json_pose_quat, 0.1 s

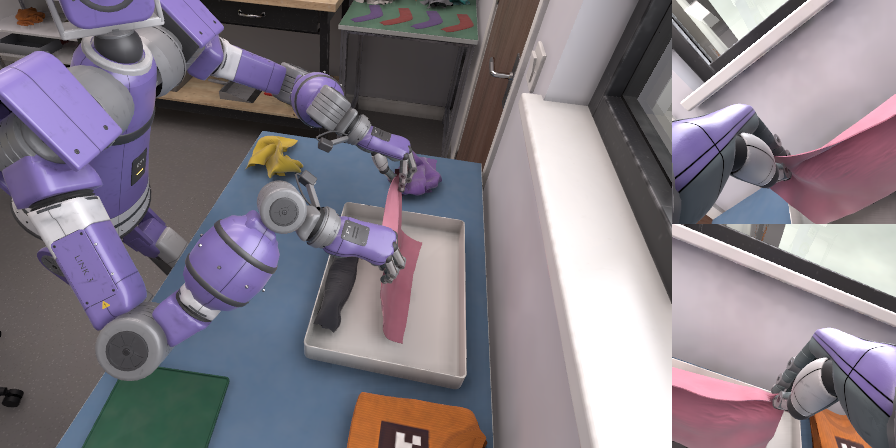R 569 -105 206, 34 24 -91, 94 -9 33, 0, tips 14 40 124, 21 51 126, 5 50 125, -12 47 122. L 562 140 190, 34 0 -94, -94 0 -34, 0, tips 12 -47 123, 22 -51 126, 1 -51 125, -12 -47 122. Base. Camera 577 -597 762, -14 71 -69, 97 23 3
{"right": {"position": [0.569, -0.105, 0.206], "rotation": [0.032, 0.708, 0.673, 0.211], "gripper": 0.000, "thumb": [0.014, 0.040, 0.124], "index": [0.021, 0.051, 0.126], "middle": [0.005, 0.050, 0.125], "ring": [-0.012, 0.047, 0.122]}, "left": {"position": [0.562, 0.140, 0.190], "rotation": [0.121, -0.695, 0.698, -0.123], "gripper": 0.000, "thumb": [0.012, -0.047, 0.123], "index": [0.022, -0.051, 0.126], "middle": [0.001, -0.051, 0.125], "ring": [-0.012, -0.047, 0.122]}, "base": [0.000, 0.000, 0.000]}

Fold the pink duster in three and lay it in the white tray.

{"right": {"position": [0.566, -0.106, 0.206], "thumb": [0.021, 0.077, 0.103], "index": [0.019, 0.028, 0.114], "middle": [0.005, 0.040, 0.120]}, "left": {"position": [0.559, 0.140, 0.190], "rotation": [0.120, -0.695, 0.698, -0.122], "gripper": 0.001, "thumb": [0.020, -0.082, 0.102], "index": [0.018, -0.027, 0.113], "middle": [0.005, -0.040, 0.119], "ring": [-0.012, -0.048, 0.122]}}
